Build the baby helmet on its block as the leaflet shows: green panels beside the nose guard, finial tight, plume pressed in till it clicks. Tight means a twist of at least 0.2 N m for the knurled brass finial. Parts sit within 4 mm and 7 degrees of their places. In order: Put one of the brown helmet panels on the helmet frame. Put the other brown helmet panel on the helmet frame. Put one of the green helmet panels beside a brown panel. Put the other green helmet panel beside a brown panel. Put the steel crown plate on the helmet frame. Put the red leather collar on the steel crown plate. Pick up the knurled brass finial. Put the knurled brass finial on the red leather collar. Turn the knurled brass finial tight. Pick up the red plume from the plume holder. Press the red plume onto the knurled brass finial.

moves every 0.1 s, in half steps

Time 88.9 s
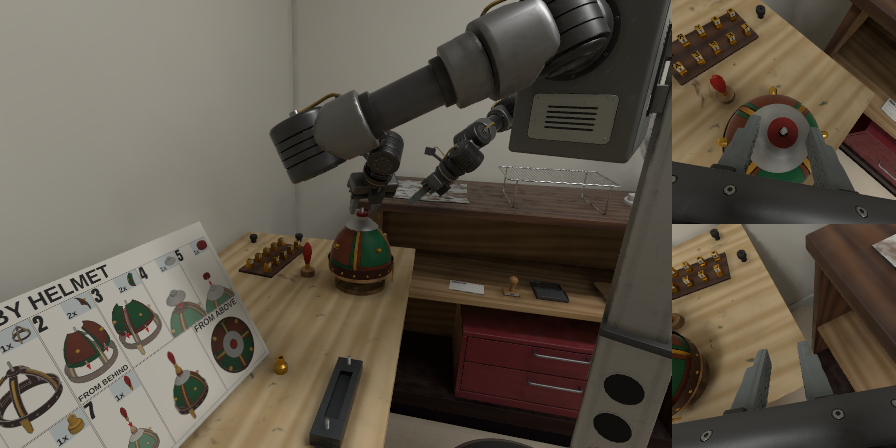C520 R561588554439572534549500587029e644520586 L519579500483579559596500527048e491525409

L507468477
L506464473
L506464473
L506472479
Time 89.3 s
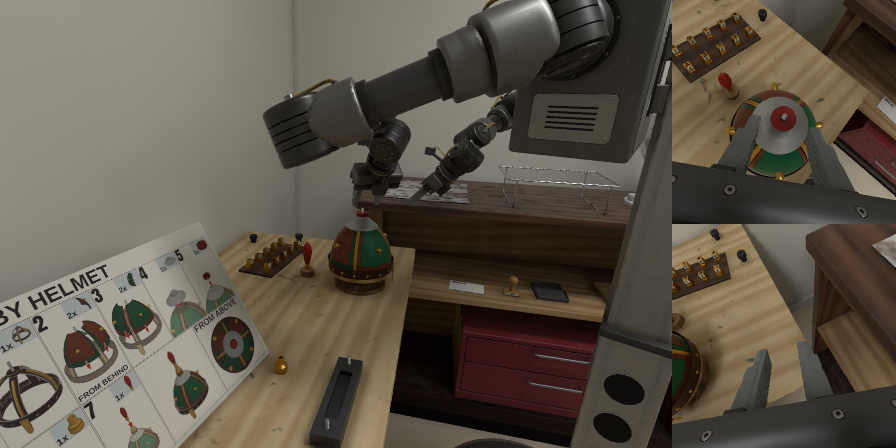C520 R561588554439572534549500587029e644520586 L521572495483578560596500527048e488519409

L503486490
hold
L500500500
hold
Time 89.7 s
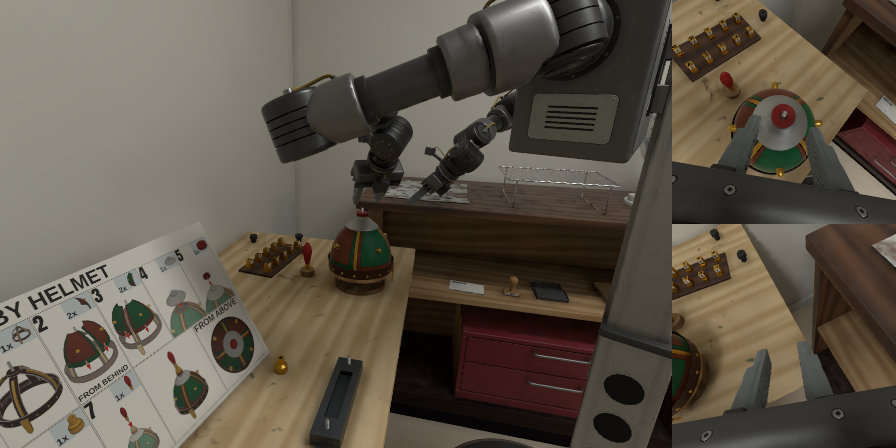C520 R561588554439572534549500587029e644520586 L521571494483579559596500527048e488518410

hold
L489484495496500499503
L477468487492500498500e479440502
L459464471489500497500e472418481
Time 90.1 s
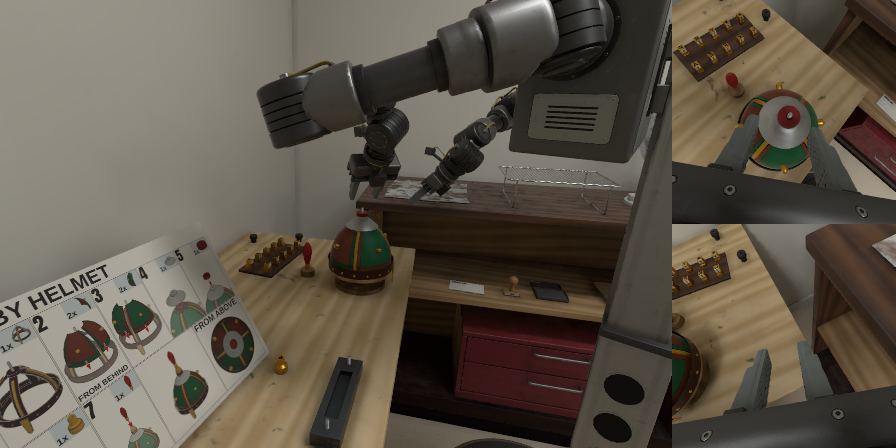C520 R561588554439572534549500587029e644520586 L518567492484581557596500527051e486512410

L446472452485500495500e478426456
L434488434481500494500
L430502420479502494500
L431518412479502494500
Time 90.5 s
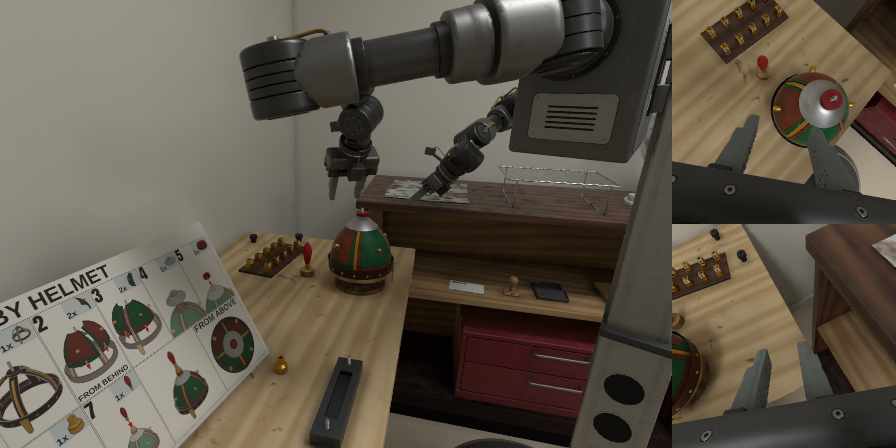C520 R561588554439572534549500587029e644520586 L507565480487587547596500527051e482501397

L433526411480500496500
L437536412482500497500
L441542411483500495500
L444548410483500495500
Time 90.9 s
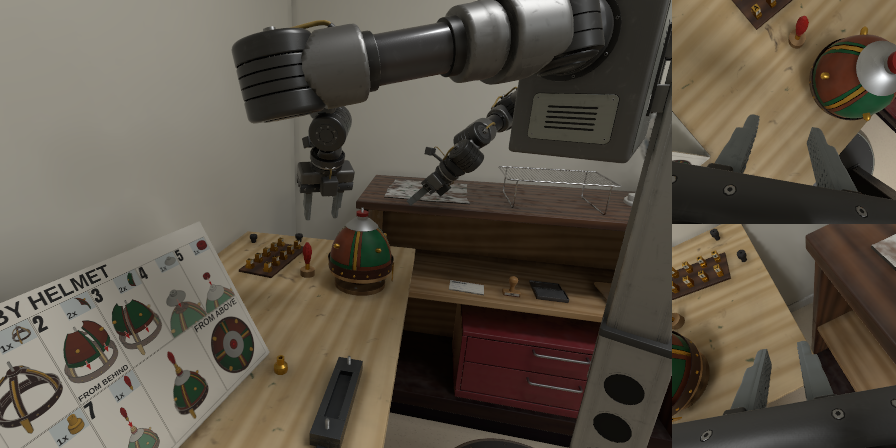C520 R561588554439572534549500587029e644520586 L492573460491594534596499527051e484501380

L446550410484500497500
L450554411484500497500
L453558413485500495500
L457560414485500495500
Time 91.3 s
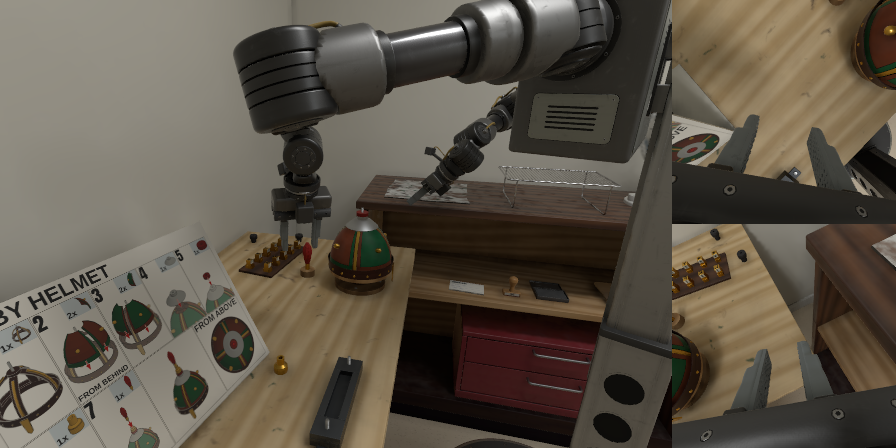C520 R561588554439572534549500587029e644520586 L482585442494597524596499526051e488502368

L459564414484500497500
L463568416482500497500
L469570417482500497500
L475570425485500495500
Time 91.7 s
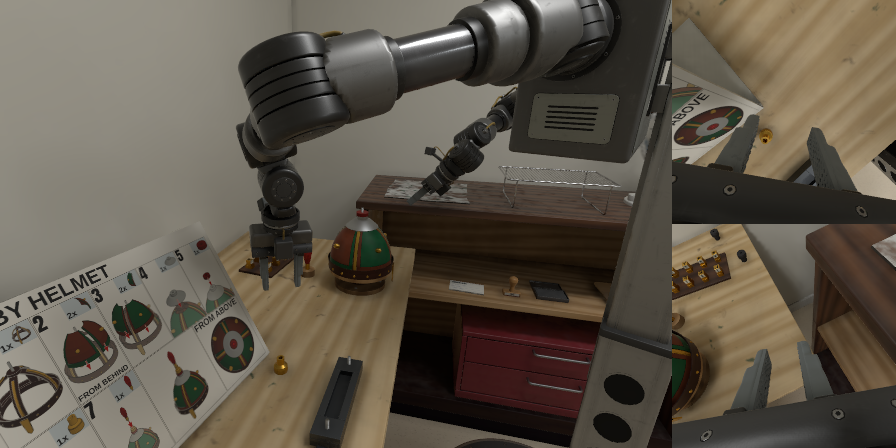C520 R561588554439572534549500587029e644520586 L475599425497599512596500526051e490505363

L482568430487500496500
L491566439488498498500
L499560448488500498500
L506556460488500498500
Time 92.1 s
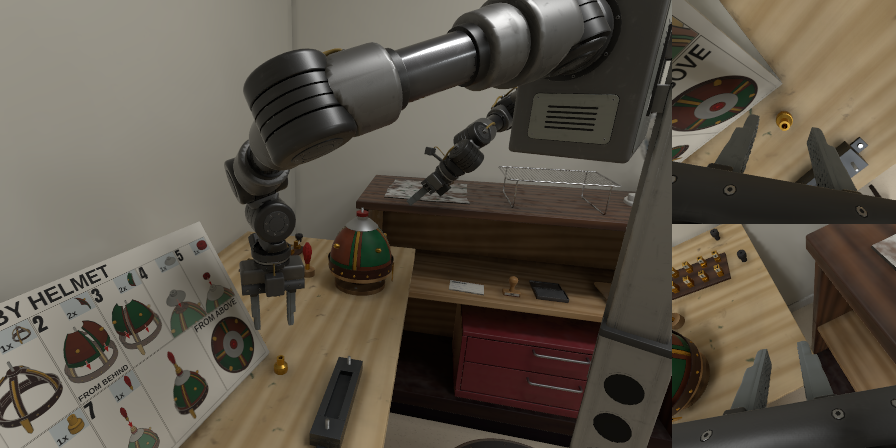C520 R561588554439572534549500587029e644520586 L473612413499600503596500526051e492509362

L507550469490500499500
L511542478
L513532485498500499500
L509518492
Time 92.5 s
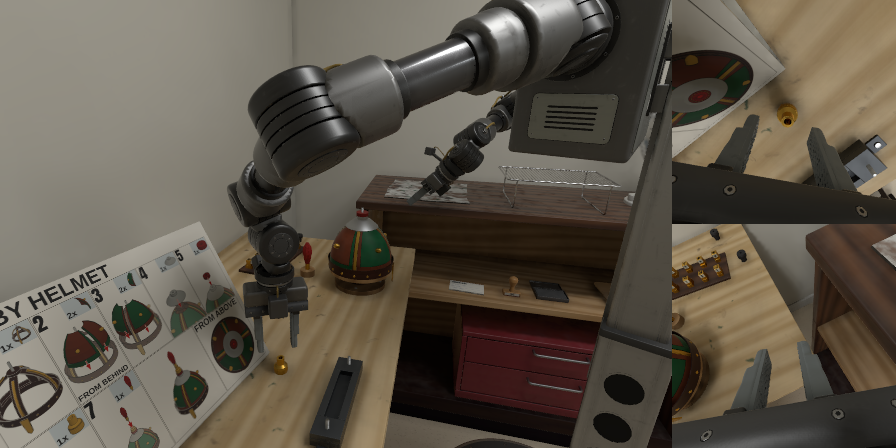C520 R561588554439572534549500587029e644520586 L475620409500600500596500527051e493513363

hold
hold
hold
L502520501
L504540501
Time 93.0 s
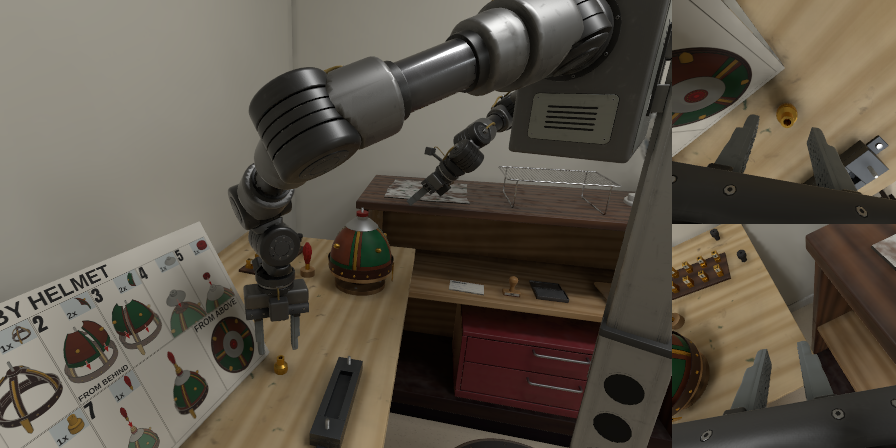C520 R561588554439572534549500587029e644520586 L476622408500600500596500527051e493514364

L506548502
L504542501
L502532501
L502524499
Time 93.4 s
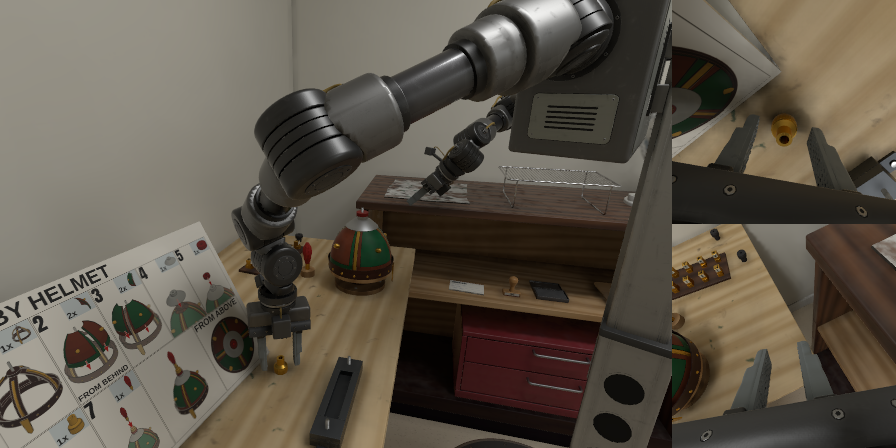C520 R561588554439572534549500587029e644520586 L476630409500600500596500527051e494519367

hold
L500504500
hold
L500500500500498500462
hold
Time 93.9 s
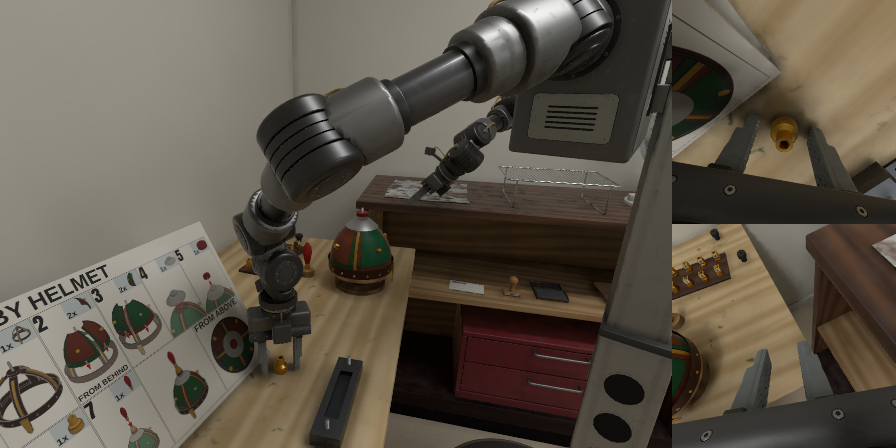C520 R561588554439572534549500587029e644520586 L476632408500600500596500527051e494520367

hold
hold
hold
hold
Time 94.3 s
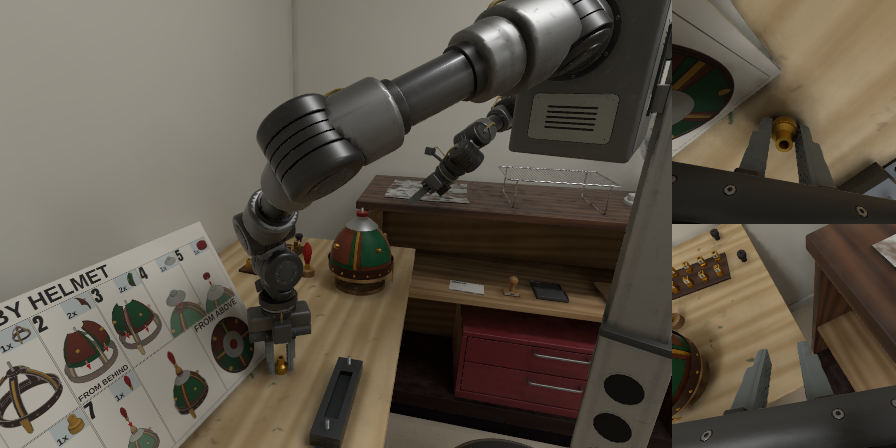C520 R561588554439572534549500587029e644520586 L476632408500600500596500527025e494520367

L500494500
L500486500
L500472500
L500460500
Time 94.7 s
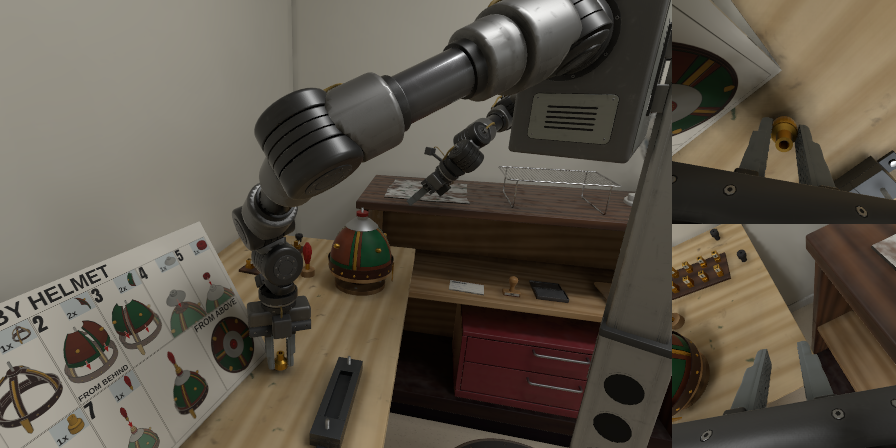C520 R561588554439572534549500587029e644520586 L476628408500600500596500527025e494519366

L500452500
L502450501
L500460500
L500480500
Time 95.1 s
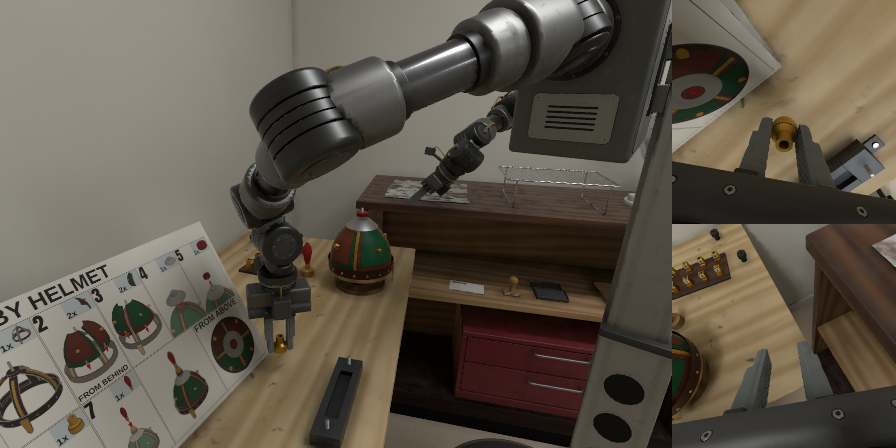C520 R561588554439572534549500587029e644520586 L476620408500600500596500527025e493514363

hold
hold
hold
Le494490505
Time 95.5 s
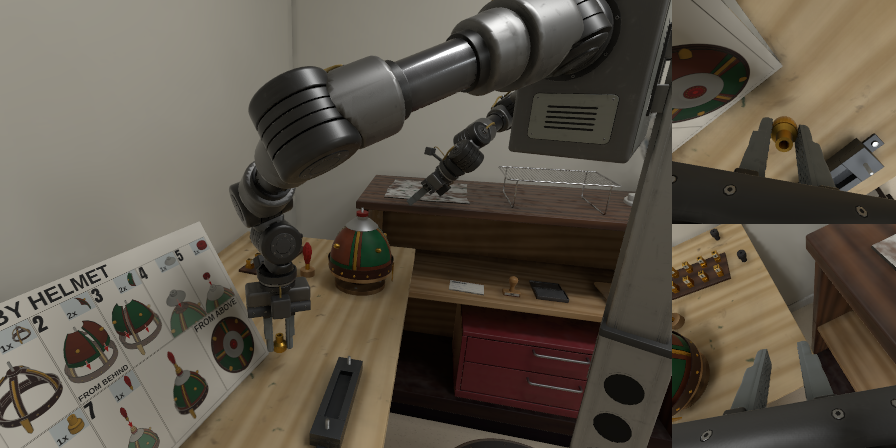C520 R561588554439572534549500587029e644520586 L476620408500600500596500527025e493513363

Le492484506
Le485474514
Le485472516
Le484470518
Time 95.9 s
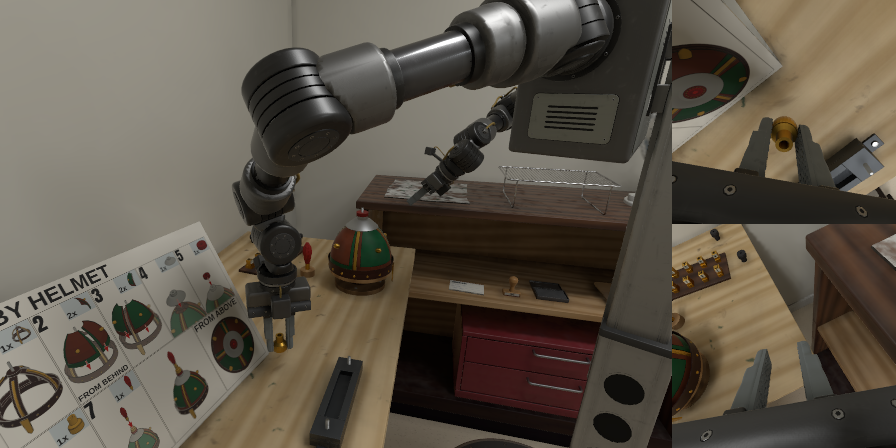C520 R561588554439572534549500587029e644520586 L476619408500600500596500527025e490509365

Le483470522
Le485472521
Le484470526
Le486472525
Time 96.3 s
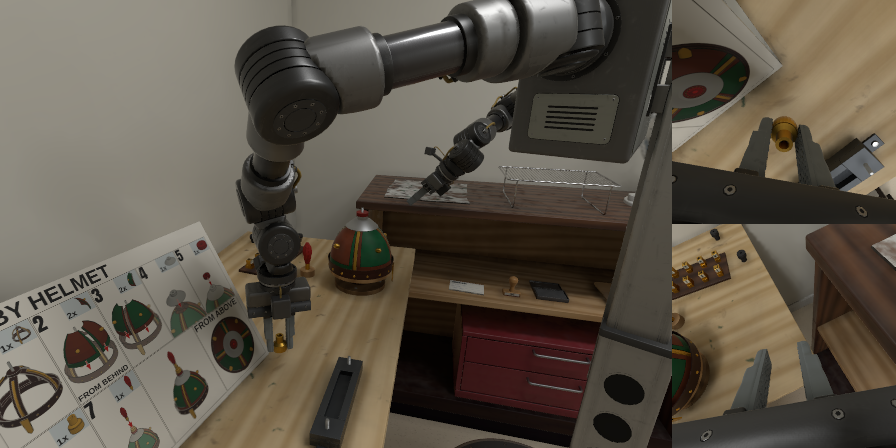C520 R561588554439572534549500587029e644520586 L477620408500600500596500527025e487503370

Le485470529
Le486472531
Le485470537
L498498499e488474534
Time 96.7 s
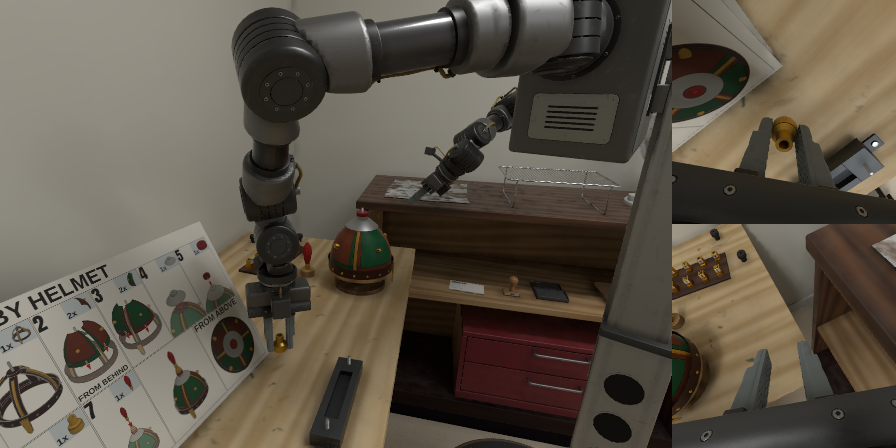C520 R561589554439572534549500587029e644520586 L477620409500600500596500527025e484497376

Le494486519
hold
hold
hold
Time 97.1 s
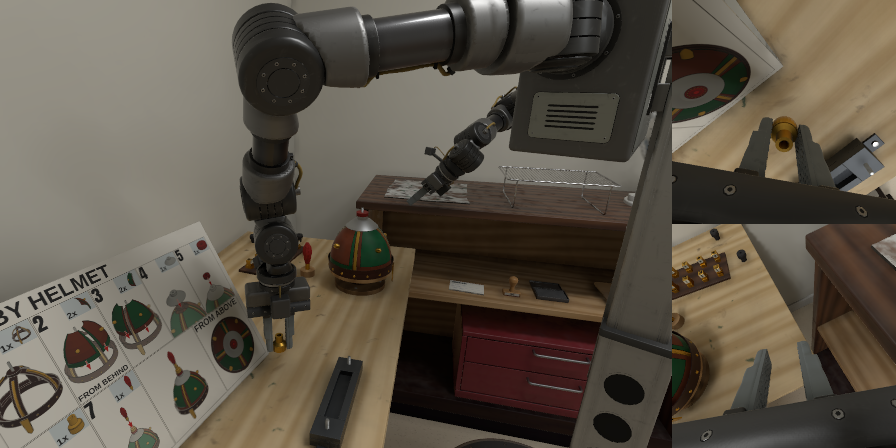C520 R561588554439572534549500587029e644520586 L476620408500600500596500527025e483496379

hold
L501484502499496502500
L505468506499490502500e504488472
L507456512500480500500e507488462
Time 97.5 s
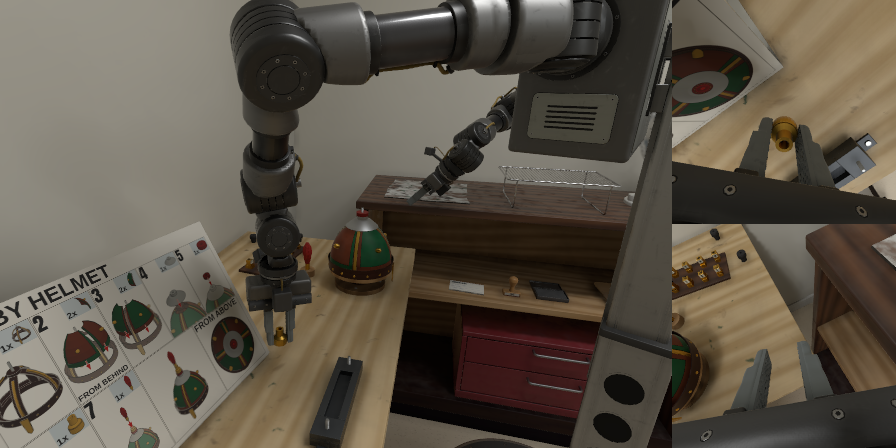C520 R561589554439572534549500587029e644520586 L477616409499600500595501532025e484494377

L510452516501474498500e508494467
L515446527500468500500e507496477
L520444537500464500500e505498483
L521442546500462500500e501500496
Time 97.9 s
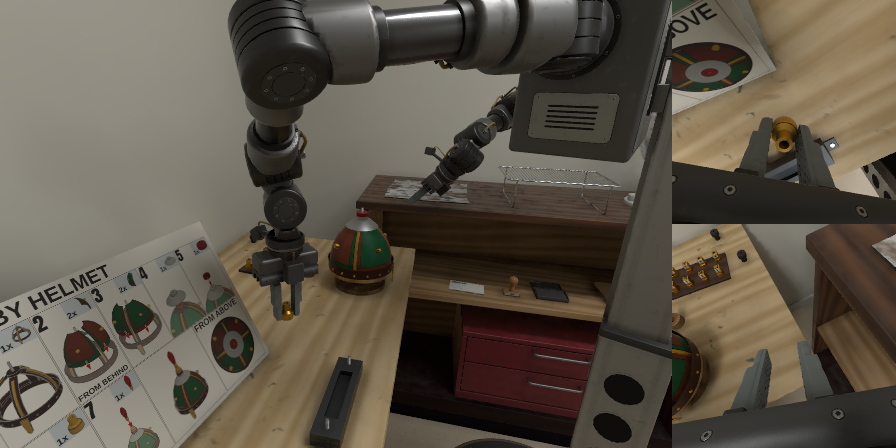C520 R561588554439572534549500587029e644520586 L480604415500600500585500553025e485493371

L524442551500462500500e495488511
L529442557500462500500
L529444561500462500500
L531448564501462498500
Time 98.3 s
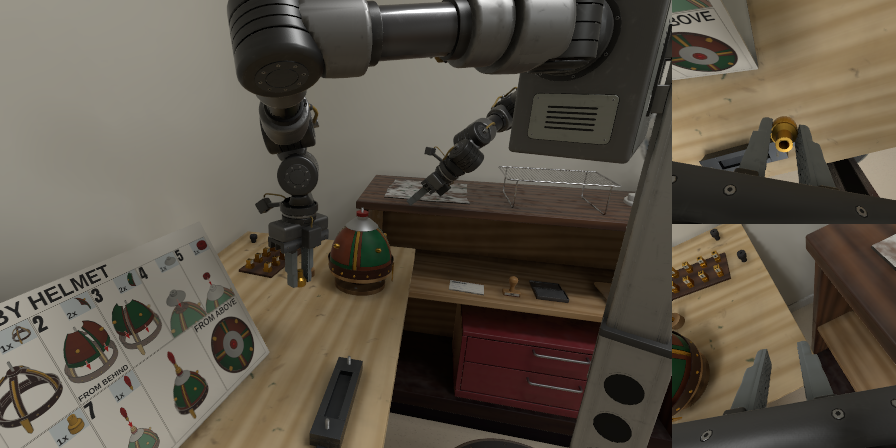C520 R561588554439572534549500587029e644520586 L485593427499600500567500574025e484490375

L531448568501460498500
L535450569500460500500
L535452571500462500500e489474572
L536452574500462500500e489468578
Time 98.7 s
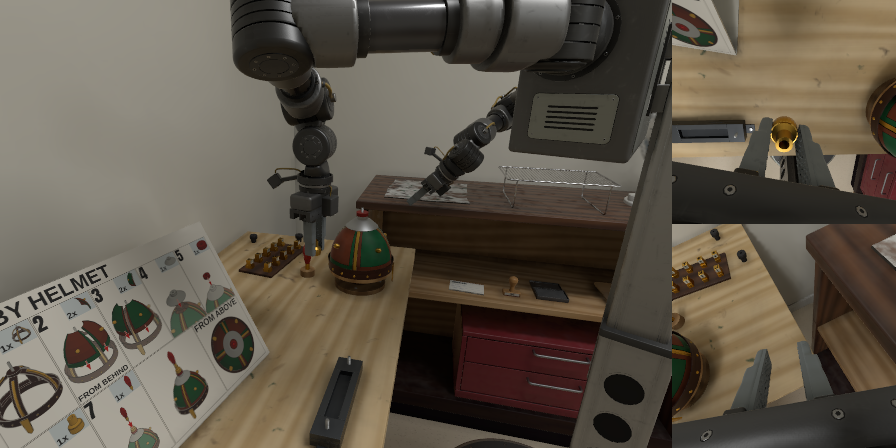C520 R561588554439572534549500587029e644520586 L491584440499600501547500588025e481486387

L536454574500462500500e495466578
L538458574500460500500
L536460574501462498500
L536462574501462498500
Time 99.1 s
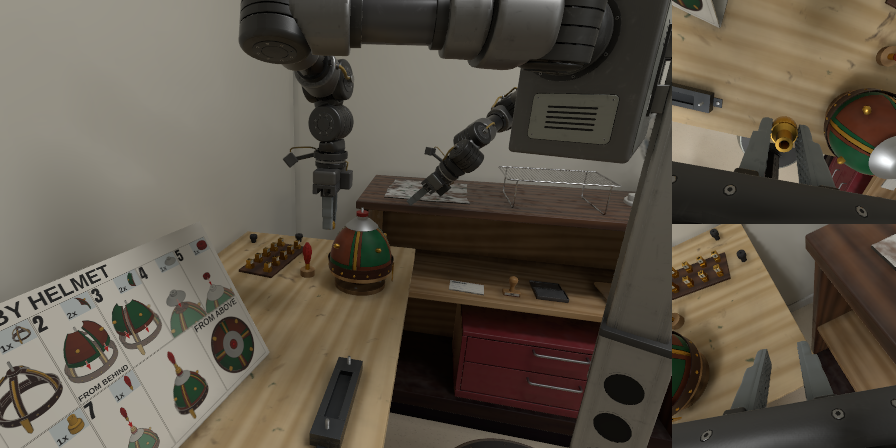C520 R561589554439572534549500587029e644520586 L500574457500600501519500598025e481481403

L536464574500462500500e510468585
L536468574500462500500e517458589
L536470574500462500500e517464581
L537474572501460498500e520480573
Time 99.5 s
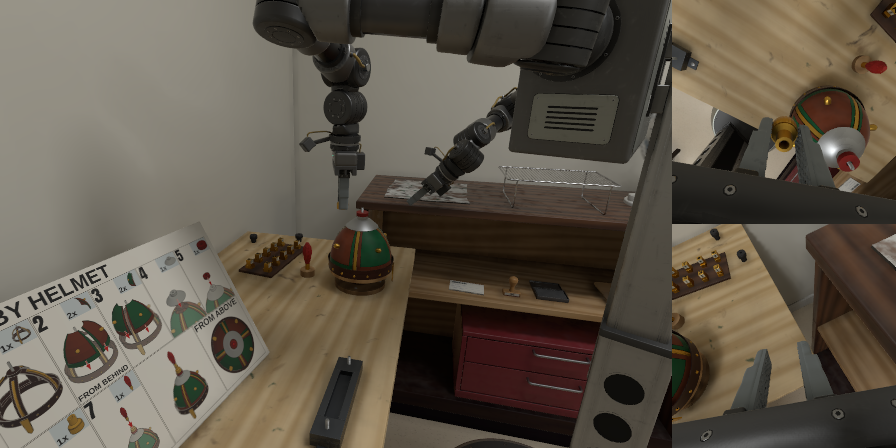C520 R561588554439572534549500587029e644520586 L507568472500600500491500600025e483474420

L533476569500460500500e522476572
L532482566500462500500e528472573
L530486566502462501500e531478570
L529492561502462501500
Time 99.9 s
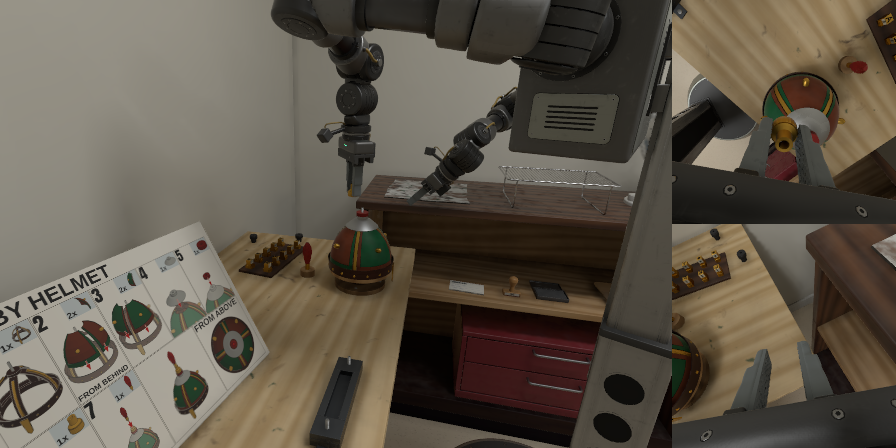C520 R561588554439572534549500587029e644520586 L513565484500600500467500595025e489469435

L529496557502464501500
L525502549501466498500
L521508542500466500500
L515512532500470500500
